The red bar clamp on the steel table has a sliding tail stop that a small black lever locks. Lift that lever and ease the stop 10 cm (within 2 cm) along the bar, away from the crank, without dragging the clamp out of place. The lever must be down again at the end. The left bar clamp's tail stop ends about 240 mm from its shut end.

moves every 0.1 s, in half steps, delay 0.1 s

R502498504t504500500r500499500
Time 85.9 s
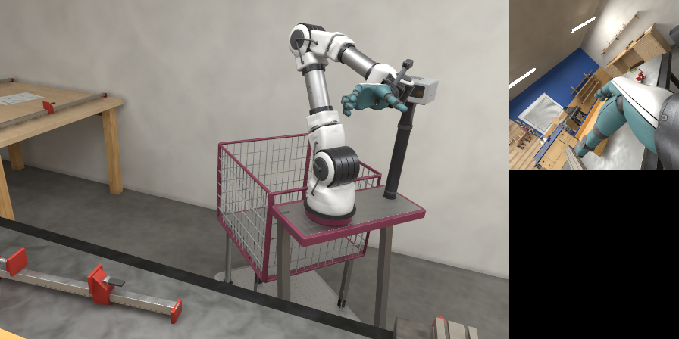C524 R571553465499509400400492500096t515488623i521606624m504606625r487607622e545534592

Rt511514501r500490501
R500496504t509523503r499481503
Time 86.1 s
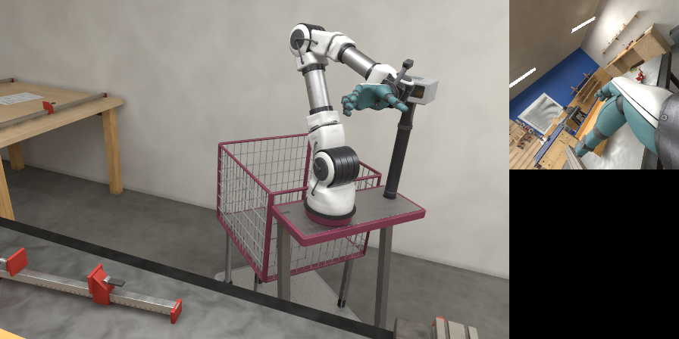C524 R571553465499509400400492500096t518489623i521606624m504606625r487606622e545534592

Rt504540502r497481502
Rt500533500r497481500
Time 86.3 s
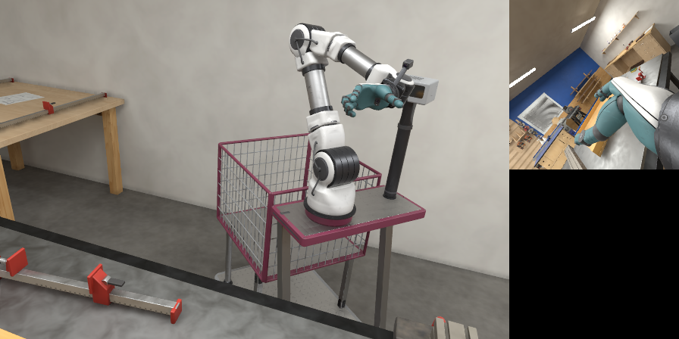C524 R571553465499509400400492500086t524505626i521606624m504606625r487592624e545534592

Rt500525499r499481499
Rr501483498
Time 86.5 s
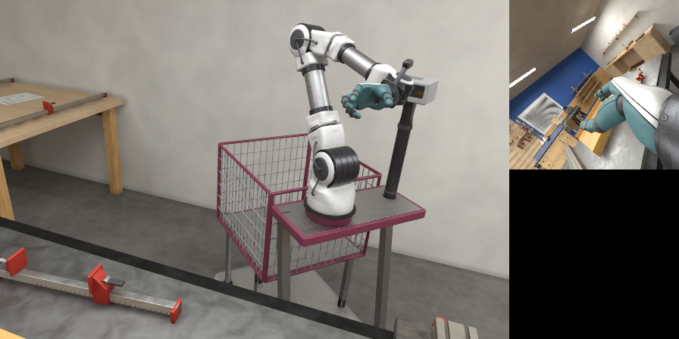C524 R571553465499509400400492500062t524529626i521606624m504606625r484581624e545534592

Rt500505499r502485498
Rr502486497
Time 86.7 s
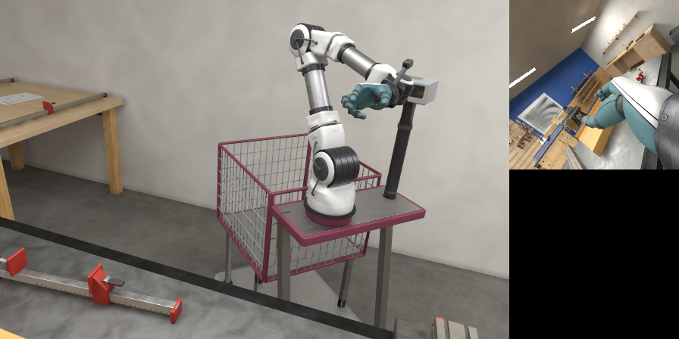C524 R571553465499509400400492500055t524536625i521606624m504606625r485569622e545534592

Rr502487497
Rr502488497
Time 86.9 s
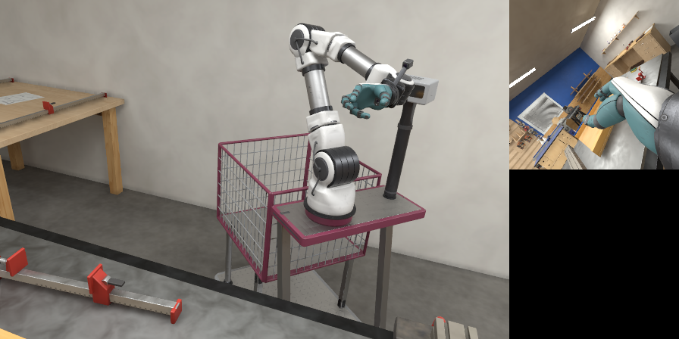C524 R571553465499509400400492500054t524537625i521606624m504606625r487560621e545534592

Rr501492498
hold
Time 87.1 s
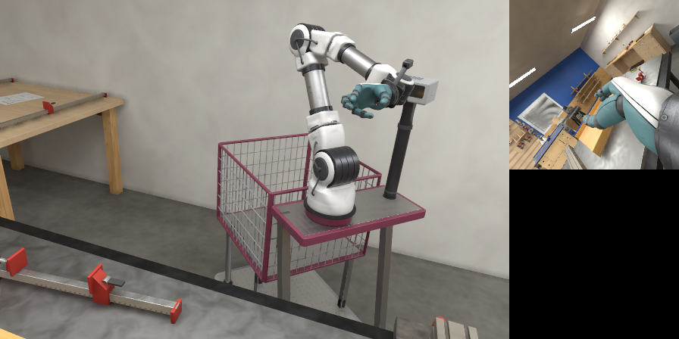C524 R571553465499509400400492500054t524537625i521606624m504606625r488553619e545534592

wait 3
R501496506
R501494506
